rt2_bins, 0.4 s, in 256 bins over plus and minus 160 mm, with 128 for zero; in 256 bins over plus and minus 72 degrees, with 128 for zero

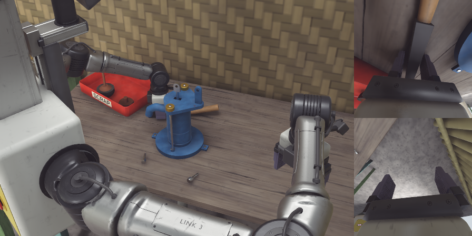R 461 -401 357, 0 0 -100, 0 -100 0, 94. L 611 355 19, 0 0 -100, -64 -77 0, 39. Base. Camera -169 -809 1083, 47 63 -62, 79 -62 -4

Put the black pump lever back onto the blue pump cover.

0 128 128 128 128 128 128 0 128 128 128 128 128 128 223 128 128 128
